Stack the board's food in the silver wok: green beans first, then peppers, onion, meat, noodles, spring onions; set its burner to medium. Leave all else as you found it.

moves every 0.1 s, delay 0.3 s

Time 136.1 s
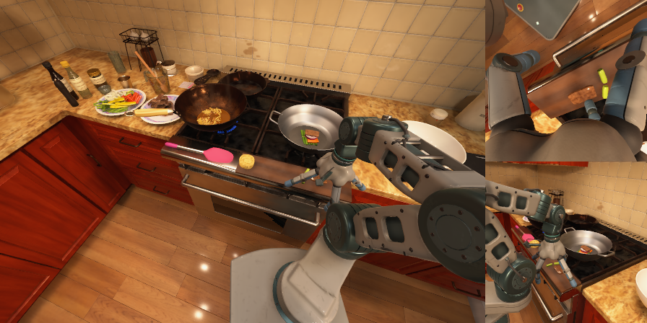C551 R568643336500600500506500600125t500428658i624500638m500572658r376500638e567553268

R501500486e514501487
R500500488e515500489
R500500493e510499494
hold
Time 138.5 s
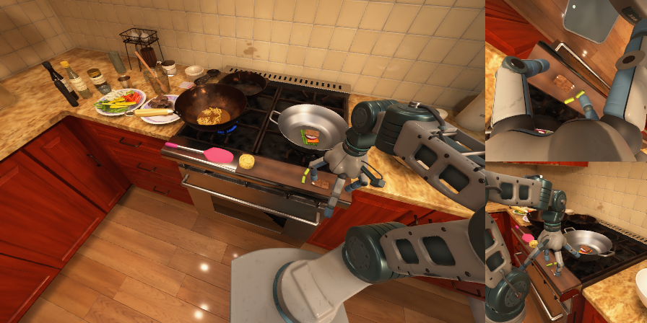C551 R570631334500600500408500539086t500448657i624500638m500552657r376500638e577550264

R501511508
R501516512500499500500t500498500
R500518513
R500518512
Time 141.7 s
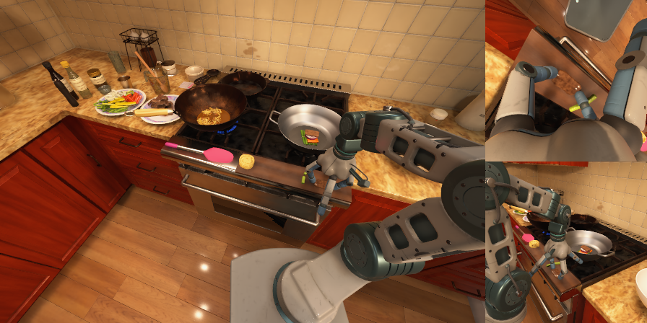C551 R570643342500600500408500538053t500466657i624500639m500538657r376500639e576549276

Ri494500505
R500500500r504500503
R500497499
R500493497
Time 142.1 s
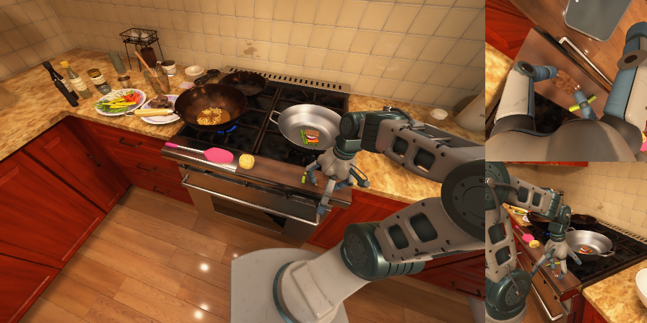C551 R570643342500600500408500538053t500465657i619500643m500536657r382500643e576548276

R500488495t500503500r502500502
R500485493
R500484490m500496499
R500484489t500503499m500495499
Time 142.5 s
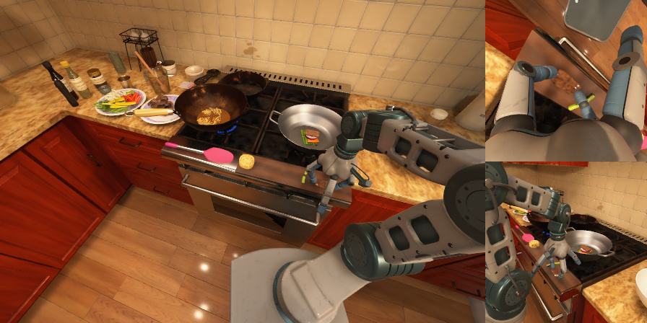C551 R570642341500600500408500538053t500465657i614500646m500537658r385500645e576549274

R500490493
hold
hold
hold
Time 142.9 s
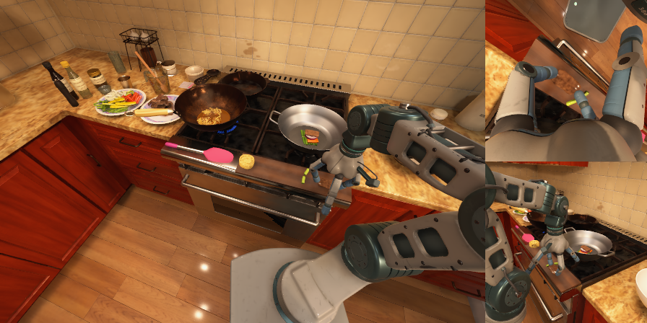C551 R570635337500600501408500538052t500466658i614500646m500537658r386500647e577549268

hold
Ri497500502r503500502
Rr502500502
Rr503500502
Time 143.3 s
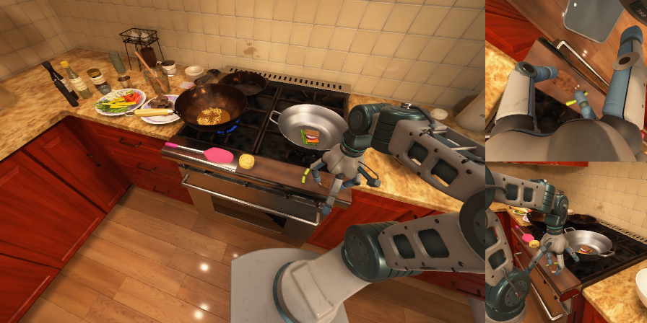C551 R570634337500600500408500538052t500466657i614500646m500537658r386500647e577550267

Ri497500502r503500502
hold
Ri497500502r503500502
Ri497500502
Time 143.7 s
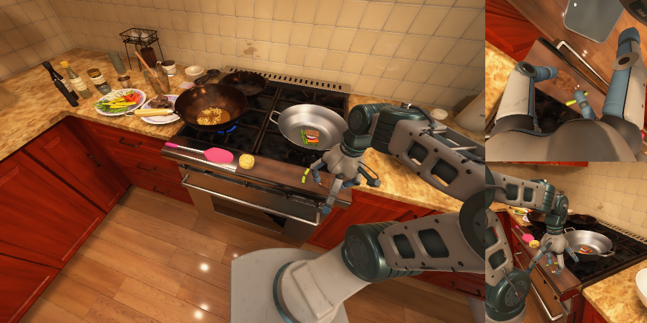C551 R570634337500600500408500538052t500466657i612500648m500537658r389500649e577550268

Rr503500502
hold
hold
R500488501i493500504r504500502
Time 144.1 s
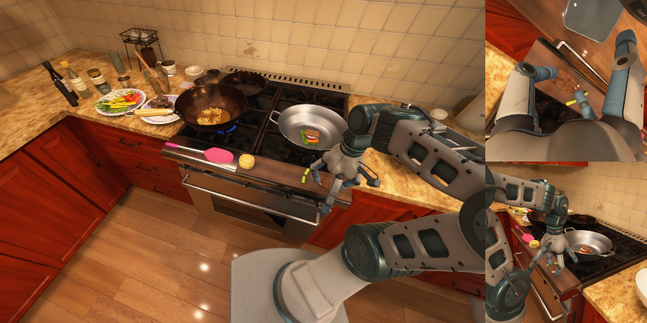C551 R570634337500600500408500538052t500466657i609500650m500537658r392500651e577550268

R500475504
R500466513i494500503r504500502
R500465524i496500502r504500502
R501472537i496500501r504500502
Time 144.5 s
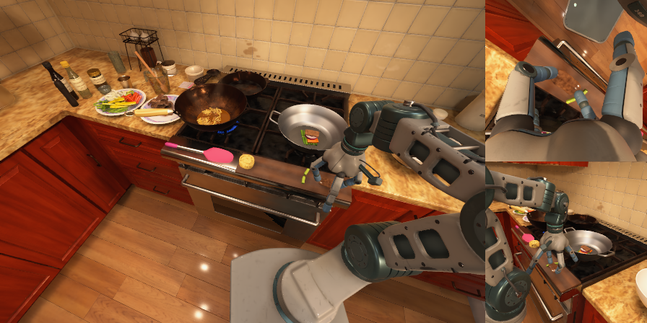C551 R570633337500600500408500538052t500466657i607500651m500537658r394500652e577550267

R501481547i496500501
R501491552
R500497554
R501500554
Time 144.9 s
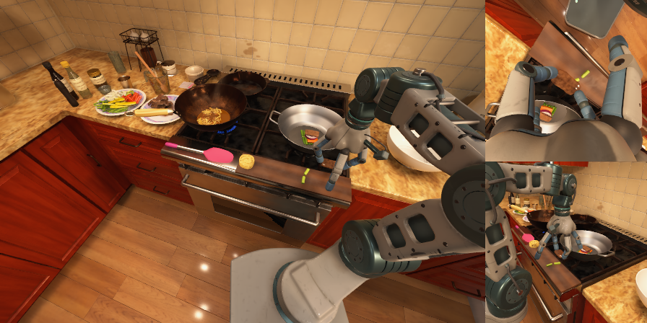C551 R570618349500600500408500538052t500466657i599500655m500537658r400500655e575549274

R501501554
R501502554e497512552
R500502554
R501506553
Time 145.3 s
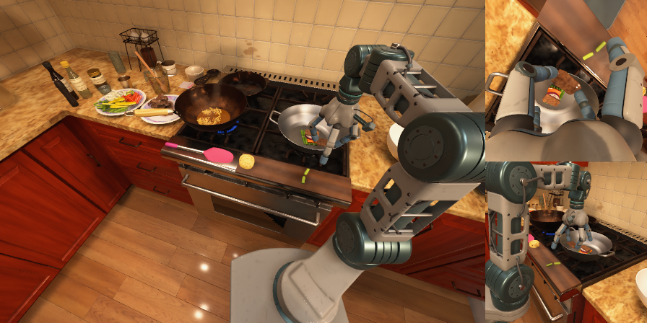C551 R571616371499600499408500538052t500466657i597500656m500537658r401500655e572549296

R500512550
R500524534
R500532516
R501530505
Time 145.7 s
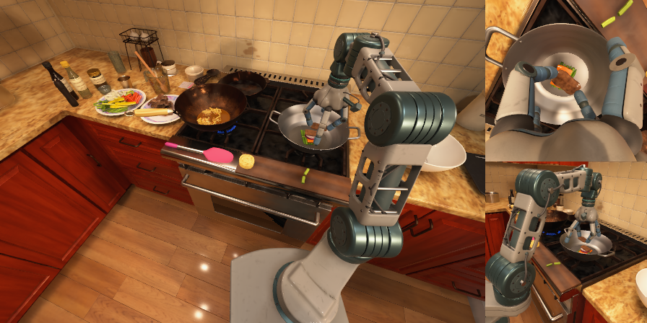C551 R571618393500600499408500538052t500466657i597500656m500537658r401500655e570555318

R500522501
R500512500
hold
hold
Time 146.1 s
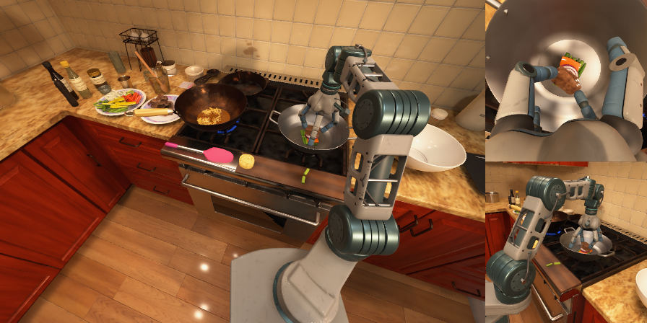C551 R571628399500600500408500538052t500466657i597500656m500537658r401500655e569559328

hold
Rt500490500i500500501m500509500
R500500500t500486500m500508500
Rt500485500
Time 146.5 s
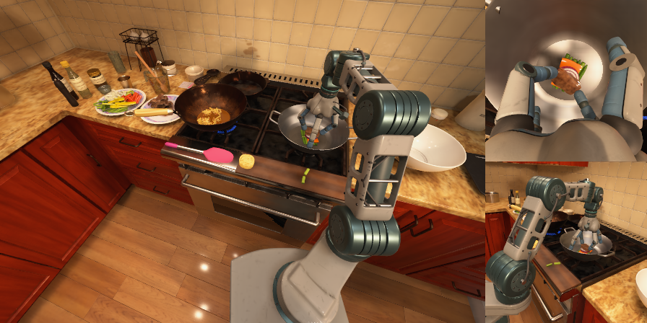C551 R571631399500600500408500538052t500466657i597500656m500537658r401500655e569559327

Rt500496500i499500500m500505500
Rt500503500m500502500
Rt500505500
hold
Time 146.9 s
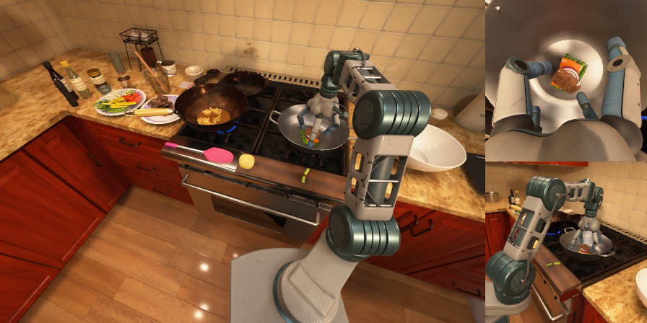C551 R571631399500600500408500538072t500453657i597500656m500544658r401500655e569559327

hold
hold
R495482498i523500486m500498500r481500488
R487465494i528500482
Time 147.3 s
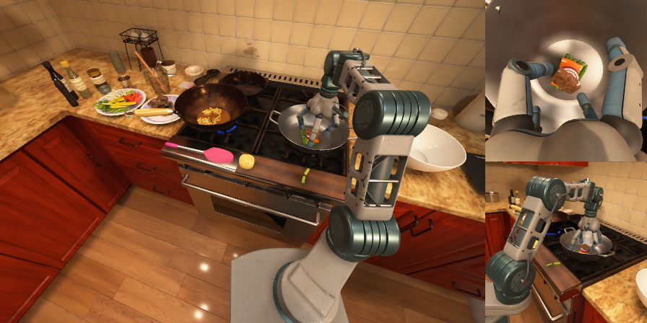C551 R571631399500600500408500538070t500456657i596500656m500546658r401500655e569559327

R472463487i521500486r485500490
R459473481500501500500i511500491r490500492
R451485478499502500500r492500493
R448493476499503500500
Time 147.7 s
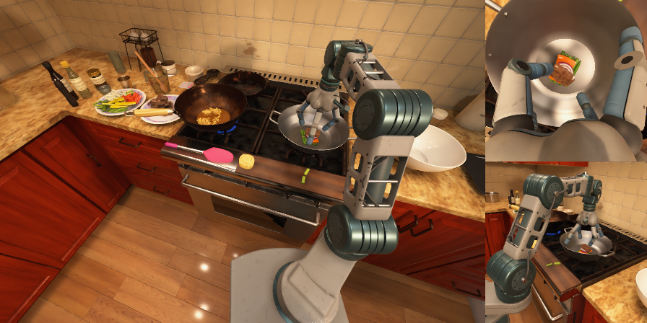C551 R569624398500600500408500538069t500456657i613500647m500544658r388500648e568558326

R447499476499503500500
R446500476500503500500
R446500476500503500500
R447500476499503501500
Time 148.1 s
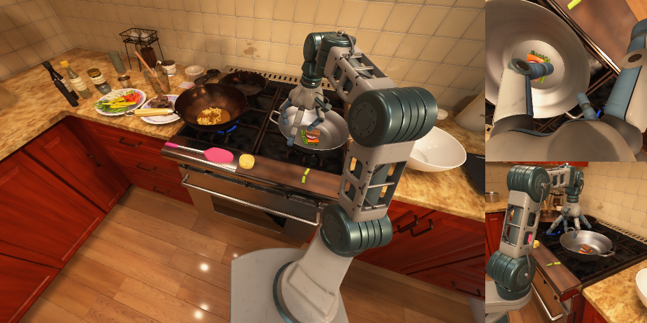C551 R547616388500600501409500541069t500456657i624500638m500544658r377500639e561553318

R447501476499502501500e489499496
R448503477499502501500e488500498
R450511478500502500500e486501500
R455520480500502500500e486501502
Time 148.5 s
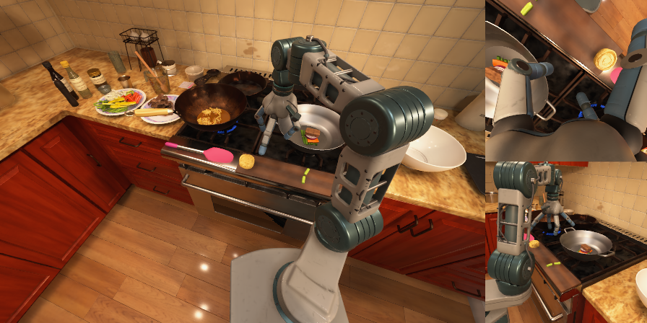C551 R527616380500600501411500545069t500457657i624500638m500544658r376500638e555551312

R470526486e489501503
R485526493
R495517499499500501500
R499506500
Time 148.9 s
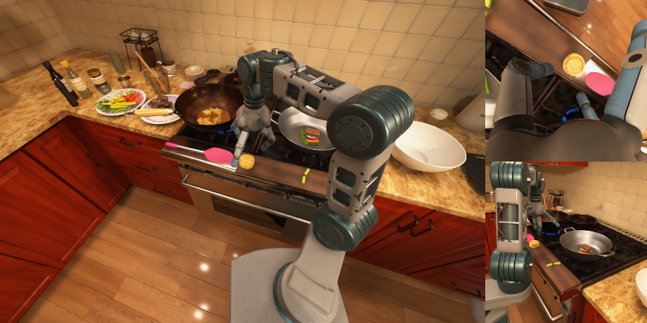C551 R507621370501600501412500548069t500457657i624500638m500544658r376500638e549551312

R501501500500500501500
R501500500
hold
R500504500
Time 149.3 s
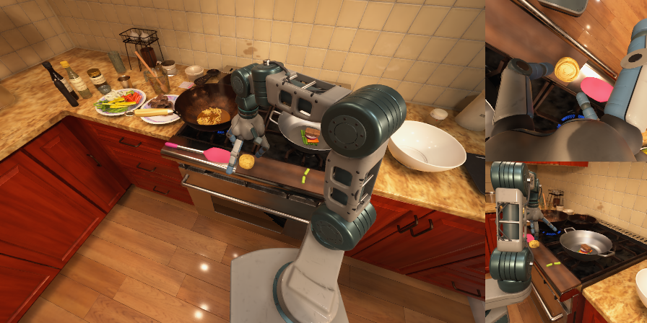C551 R502628368501600500413500548069t500457657i624500638m500544658r376500638e547551313

R500512498
R500520496
R500524496
R500522497
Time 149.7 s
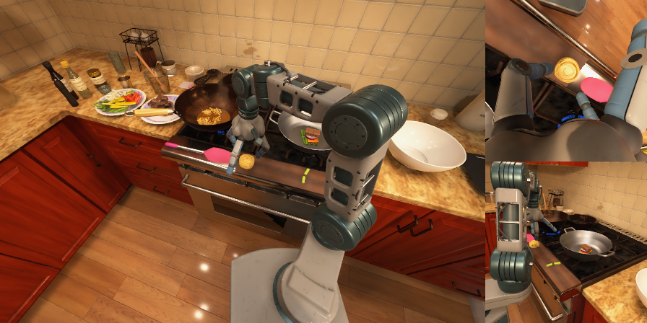C551 R502630368500600500412500548069t500457657i624500638m500544658r376500638e547551313

R500517499
R500511499
hold
R500501500
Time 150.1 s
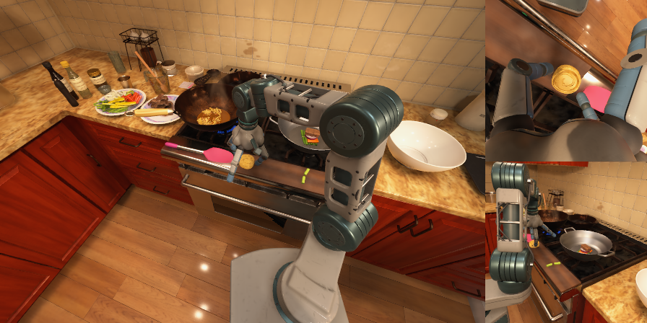C551 R502639367500600500413500548068t500457657i624500638m500544658r376500638e547552314

hold
hold
Rt500505500m500494500
hold
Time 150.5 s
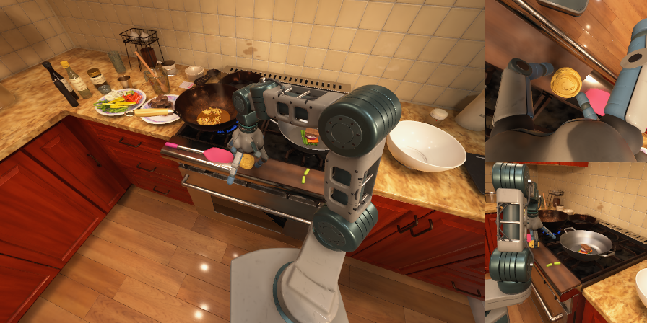C551 R502641367500600500412500548068t500457657i624500638m500544658r376500638e546552314

Rt500505500m500494500
Rt500505500m500494500
Rt500505500m500494500
Rt500505500m500494499
